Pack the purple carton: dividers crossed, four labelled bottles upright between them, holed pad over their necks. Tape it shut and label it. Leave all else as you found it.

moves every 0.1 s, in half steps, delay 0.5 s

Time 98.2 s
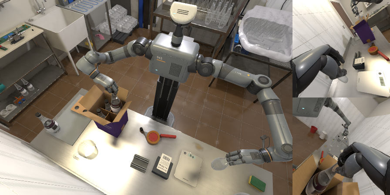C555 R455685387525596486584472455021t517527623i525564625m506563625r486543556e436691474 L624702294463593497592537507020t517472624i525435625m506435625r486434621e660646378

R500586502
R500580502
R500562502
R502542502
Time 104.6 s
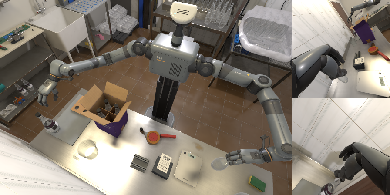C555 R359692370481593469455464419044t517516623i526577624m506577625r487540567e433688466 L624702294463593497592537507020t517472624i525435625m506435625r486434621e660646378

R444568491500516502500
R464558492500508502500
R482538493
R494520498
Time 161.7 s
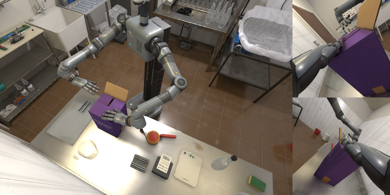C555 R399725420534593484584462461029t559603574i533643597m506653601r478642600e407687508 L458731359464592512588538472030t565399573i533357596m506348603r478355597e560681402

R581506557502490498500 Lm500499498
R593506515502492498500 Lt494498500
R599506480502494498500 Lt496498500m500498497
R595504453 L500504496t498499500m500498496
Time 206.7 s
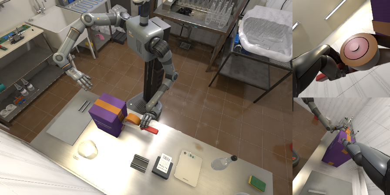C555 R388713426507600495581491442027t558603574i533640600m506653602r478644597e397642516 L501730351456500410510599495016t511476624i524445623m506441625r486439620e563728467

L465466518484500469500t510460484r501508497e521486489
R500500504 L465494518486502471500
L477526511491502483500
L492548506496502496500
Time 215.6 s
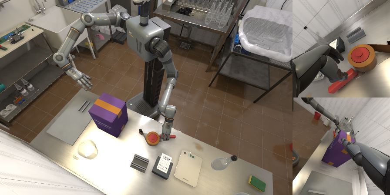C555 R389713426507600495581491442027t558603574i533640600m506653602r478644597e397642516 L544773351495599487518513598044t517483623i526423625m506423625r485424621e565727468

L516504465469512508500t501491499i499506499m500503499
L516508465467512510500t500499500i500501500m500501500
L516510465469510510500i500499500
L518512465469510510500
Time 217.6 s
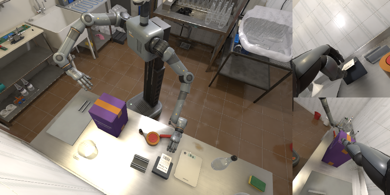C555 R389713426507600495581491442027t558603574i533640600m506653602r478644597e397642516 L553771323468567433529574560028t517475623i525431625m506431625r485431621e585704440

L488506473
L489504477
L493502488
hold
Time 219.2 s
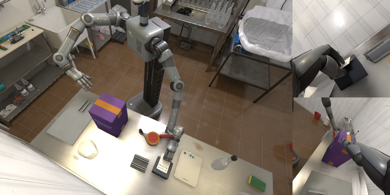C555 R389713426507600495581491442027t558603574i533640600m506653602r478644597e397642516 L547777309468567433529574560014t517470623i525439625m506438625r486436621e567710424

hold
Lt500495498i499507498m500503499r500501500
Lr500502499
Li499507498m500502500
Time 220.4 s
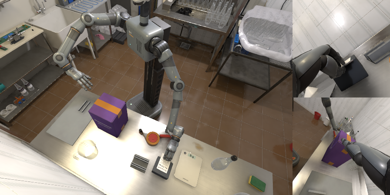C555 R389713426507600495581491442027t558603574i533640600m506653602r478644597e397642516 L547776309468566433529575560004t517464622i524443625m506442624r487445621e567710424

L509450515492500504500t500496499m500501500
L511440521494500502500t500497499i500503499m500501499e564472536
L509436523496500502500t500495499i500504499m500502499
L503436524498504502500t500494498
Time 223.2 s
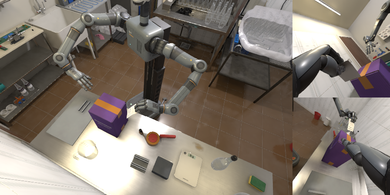C555 R389713426507600495581491442027t558603574i533640600m506653602r478644597e397642516 L491696369414550503550586499000t517460622i524449624m506445624r487446620e596670432

L418512535500524500500
L436510528500518500500
L459508518500512500500
L481504511
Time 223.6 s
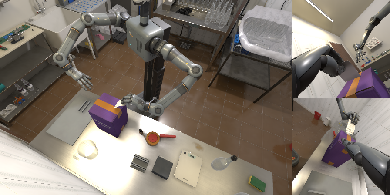C555 R389713426507600495581491442027t558603574i533640600m506653602r478644597e397642516 L470696380417550524548587487000t517460622i524449624m506445624r487446620e586668419

hold
hold
hold
R514504493500498500500 L500512500
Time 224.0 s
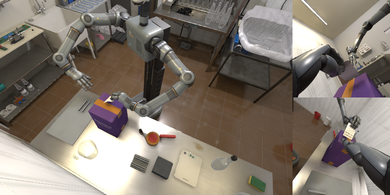C555 R388713426507600495581491442027t558603574i533640600m506653602r478644597e397642516 L454698388422550537545587479000t517460622i524449624m506445624r487446620e573672408

R531508484500496498500 L500524500
R554512471498494498500 L500532498
R572514462498494496500 L502538498
R585518457498494496500 L502540500
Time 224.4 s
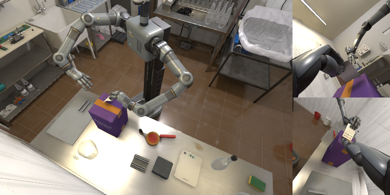C555 R389713426507600495581491442027t558603574i533640600m506653602r478644597e397642516 L453699389422550538545587478000t517460622i524449624m506445624r487446620e571674407

R587520457496492496500 L500540500
R572528464496494498500 L500532500
R554536473498496498500 L500526502
R531542484 L498514502
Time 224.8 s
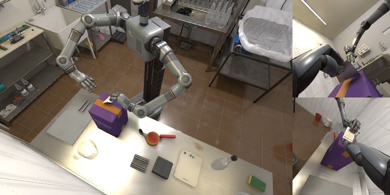C555 R397715421509599494583490445027t558603574i533640600m506653602r478644597e398643514 L453704389422550538545587478000t517460622i524449624m506445624r487446620e571677407

R510544495
R502540500 L500500500
R500532502
R500530502 Lt502492497i499507497
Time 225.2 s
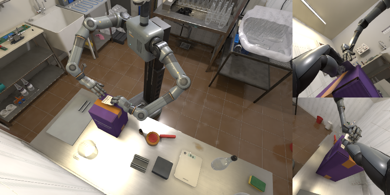C555 R415721413511599493585487449027t558603574i533640600m506653602r478644597e402646507 L453712388422550538545587479000t517460622i524449624m506445624r487446620e569682407

R500534502m500497503
R500530500i500500499m500496505
Ri500497503m500494507
Rm500495506r501496505
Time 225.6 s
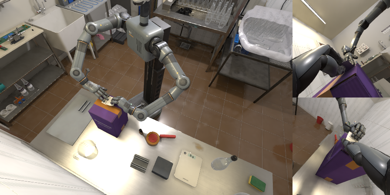C555 R417729411513599493585485450028t558603574i533641598m506655599r478644597e403653504 L453713388422550538545587478000t517460622i524448624m506445624r487446620e569683407

Ri499496503m500494507r501495506
Ri499496503m500494507 Lt502494498i500506498m500501500
Ri499495503m500491510r501494507 Lt501498500i500502500
Ri500497501m500491511r501494507 Lt500501500i500499500m500499500r500499500
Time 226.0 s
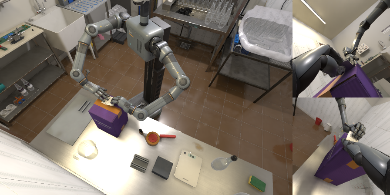C555 R417731411516598490585481450031t558603574i534645594m506658595r478647593e403656504 L453713389422550538545587478000t517460622i524449624m506446624r487446620e568683407

Rm500491511r501493508 Lt500501500i500498500m500498500r500498500
Ri500498500m500490511 Lt501502500m500497500r500497500
Ri500498501m500491511r501493508 Lt501502500i500497500m500497500r500497500
Ri500498502m500490511r501493508 Lt501506500i501492500m500493500r499493500
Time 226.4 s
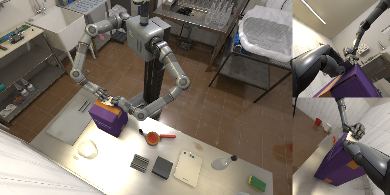C555 R417731411516598489585480450031t558603574i534644595m506657596r478647594e403657504 L453713389422550538545587478000t517460622i524449624m506446624r487446620e568683407

Ri500498503r501492508 Lt501513500i501488500m500490500r499490500
Rm500488513 Lt502514501i501489501m500491501r499490501
Ri500498504r501492509 Lt502513501
Ri500498504 Lt502509501i500496501
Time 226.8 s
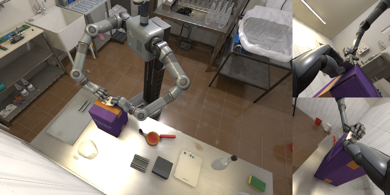C555 R418731411516598489585481450030t558603574i534644593m506656597r478646595e403657504 L453713389422550538545587478001t516463622i524447624m506444624r487444620e568683407

Ri500497504m500488513r501492509
Rm500487514 Li500499500
Ri500497504m500487514r501492508 Lt502507501
Ri499496505m500486515
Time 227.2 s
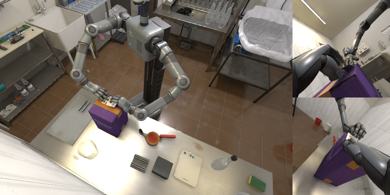C555 R418731411516598489585481450030t558603574i533643593m506656598r478645596e403657504 L453713389422550538545587478022t516474623i525435624m506434624r486434621e568683407

Ri499496505m500485515r501492508
hold
R498524504i499496505m500486514
Rm500486514
Rm500485514
Ri500498503r501494506 L502506496t502510501i500497500m500496500r500497500
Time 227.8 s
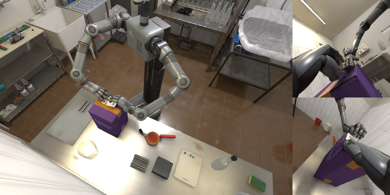C555 R418730411516598489585480450029t558603574i533643596m506655599r478644597e403657504 L453713389422550538545587478026t517476623i525433625m506433625r486432621e568683407

L513504491
Rm500485514 L525502483t502511501m500497500
Ri500498502m500484515r501494506 L537502478
Ri500499502r501494506 L541502476t500509501
L544498473t499508500
Ri500498502m500484515 L548496471t498507500
R496526504509498511500i500499501r501495505 L556490467500498496500t498505500
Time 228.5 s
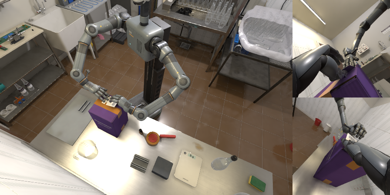C555 R418730411517598489584480450028t558603574i533643597m506654600r478643598e403657504 L454712389422549538544587478030t517477623i526431625m506430625r485430621e569683407

Rm500483516 L562484466498496494500t498506500i500495500m500495500r500495500
Ri500498503 L560480467497490490500i501490500m500490500r499490500
Re509494490 L556480471497486486500t499501500i501490500m500490500r499490500e519408511
R498522504 L548480475497486486500t500499500e509400511
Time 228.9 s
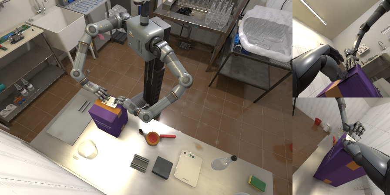C555 R418730411516598489584480450028t558603574i533643596m506654600r478643598e403657504 L463711385422550538545587478035t519482624i526430625m506429625r485429621e572678408

R498516502i499495505e513482485 L537482478497488486500e511430517
R500508502i500498502m500483516 L531486482497488486500e530482530
R500500502i499495504m500483516r501497504 L535486480497486488500e546510541
R504494500i500499500m500484514 L543480479497484486500e549520547
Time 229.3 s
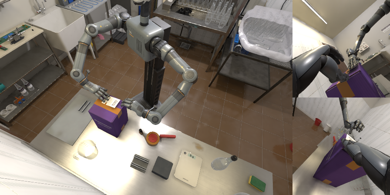C555 R418730410517598488585480451029t558603574i533643596m506654600r478643598e402657505 L476708378423554533550584479047t517489624i526426625m506425625r485425621e578667411

R514482495i500501498r500500501 L554474475495482482500e549522553
R527476490i500504496m500486512r500503497 L558472473493480480500e547520555
R539488484m500490508r500504495 L547476477493482482500e532516542
R543508482m500495504 L533482484497488488500e520510527
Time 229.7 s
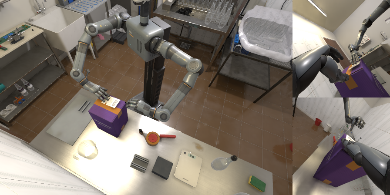C555 R418729410516598489585480450027t558603574i533641599m506652603r478641600e403655504 L485704373426563524560578482052t517488624i527419625m506419625r484419621e582653415

R529528488m500501500 L517494491
R512542495m500501499r500501499 L502500494500498500500
R504548498m500500499 L496502496
R504540500m500497502
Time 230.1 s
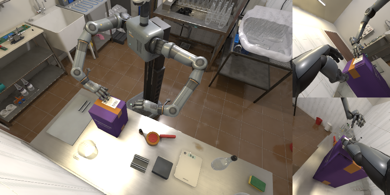C555 R421725409514599491585484450020t558603574i533641598m506640614r479641601e404650503 L497699368433573512572568489052t517488624i527419625m506419625r484419621e592658426

R510516497m500497503 L502504496
R518492493 L504504494
R529476488
R533472486
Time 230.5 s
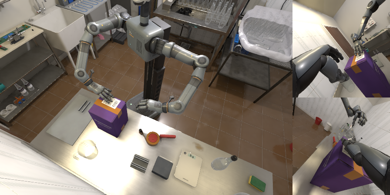C555 R427727407514599490585483450024t558604574i533642597m506646609r478644597e406652501 L501697366436577507576564492052t517488624i527419625m506419625r484419621e595659429

R535486486
R531506488m500504496
R516524493m500505494
R504532496 L496500500
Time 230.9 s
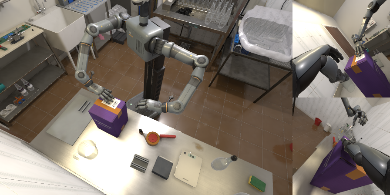C555 R428729406515598490585482450027t558603574i533643597m506651603r478644597e406653500 L501697366436577507576564492052t517488624i527419625m506419625r484419621e595659429

R500532500m500502498
R500526500m500499501
R500508500m500497504 L502502498
R496484502m500497504
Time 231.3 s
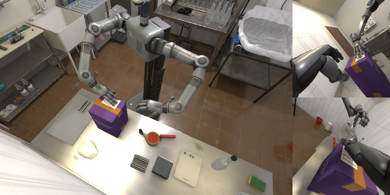C555 R435726403512599493586486450025t558603574i533643597m506648607r478644597e410651497 L502697365436577507576564492052t517488624i527419625m506419625r484419621e595659430

R486454507i500497503r500497503
R467436516502502502500i500499501m500497504r500499501
R444446533498504498500m500499502
R423464546496504494500m500499501
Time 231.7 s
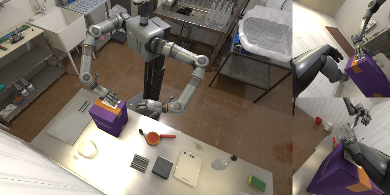C555 R436730402514599491585483450031t558603574i534645594m506657596r478646595e410655497 L501697366436577507576564492052t517488624i527419625m506419625r484419621e595659429

R413478547496504492500e465488546
R411482545498506494500
R415484543498506494500m500499500
R419484541496504494500m500499500
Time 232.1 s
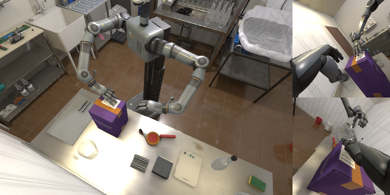C555 R432722404512599492585485450028t558603574i533642597m506654601r478643598e408648499 L502697365436576507576564492052t517488624i527419625m506419625r484419621e595659429

R421484541496504494500m500503495
R432488538498504496500
R450490527498504498500
R469494514498502498500
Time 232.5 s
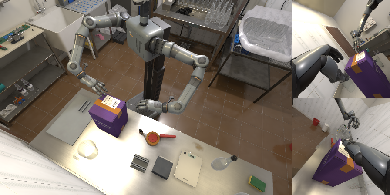C555 R414716414516598489582480447026t558603574i533642597m506650605r478644597e400644510 L501697365436577507576564492052t517488624i527419625m506419625r484419621e595659429

R488498505
hold
Rm500499500
R500500500m500503496
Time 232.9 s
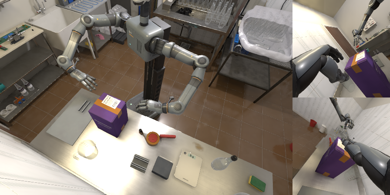C555 R398712423520597486580475445026t558603574i533642597m506649607r478644597e395646518 L501697365436577507576564492052t517488624i527419625m506419625r484419621e595659429

hold
hold
L498500502
hold
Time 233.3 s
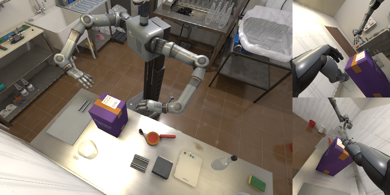C555 R394712424521596485579474444026t558603574i533642597m506650606r478644597e394647520 L501697365436577507576564492052t517488624i527419625m506419625r484419621e595659429

R498500500
R498500500
hold
hold
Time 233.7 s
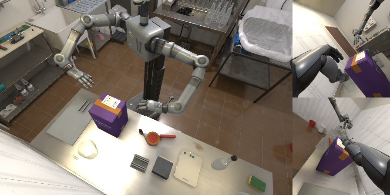C555 R394712424521597485579474444026t558603574i533642597m506649606r478644597e394647519 L501697365436577507576564492052t517488624i527419625m506419625r484419621e595659429

hold
hold
hold
hold
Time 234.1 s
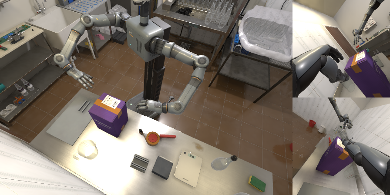C555 R394712424521597485579474444026t558603574i533642597m506650606r478644597e394647519 L501697365436577507576564492052t517488624i527419625m506419625r484419621e595659429

hold
hold
hold
hold
